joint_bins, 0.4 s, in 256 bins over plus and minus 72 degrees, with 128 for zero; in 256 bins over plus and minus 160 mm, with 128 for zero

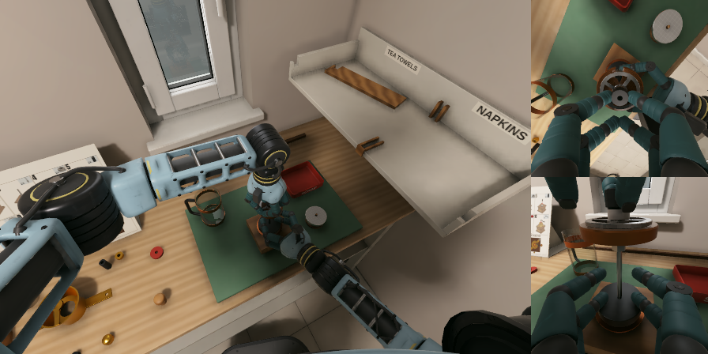R joints -16 16 -25 87 -14 13 111, 451 -82 100, 84 50 -20, 51 -86 0, 31, tips 19 -24 131, 19 23 131, -19 24 131, -19 -23 131. L joints 69 1 -90 73 -110 84 -57, 443 -66 198, 1 0 -100, -63 -77 -1, 15, tips 19 16 130, 19 -15 131, -19 -6 128, -19 6 128. Torso joints 888. Base. Camera 122 -12 760, 59 -10 -80, -16 -99 0

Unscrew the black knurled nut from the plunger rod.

128 128 128 128 128 128 128 72 128 128 128 128 128 128 128 129 128 128 127 127 122 121 136 120 120 133 213 1 128 128 128 128 128 128 128 128 128 128 128 128 129 128 128 128
